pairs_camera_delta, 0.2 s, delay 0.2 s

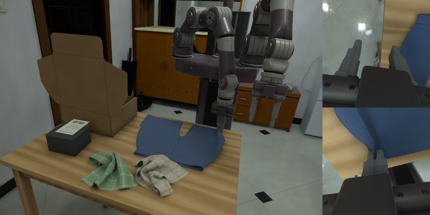R 274 95 1009, -4 91 41, -88 -23 41, 4. L 325 41 701, -16 97 18, -88 -22 42, 52. Base. Camera 510, 4 -91 -41

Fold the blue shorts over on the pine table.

R: position x=-15 y=-29 z=-8 rotation rx=+0.2 ry=+0.0 rz=+0.2 grip=-4 | L: position x=+0 y=+0 z=+0 | base forward=+0 left=+0 turn_left=+0.0
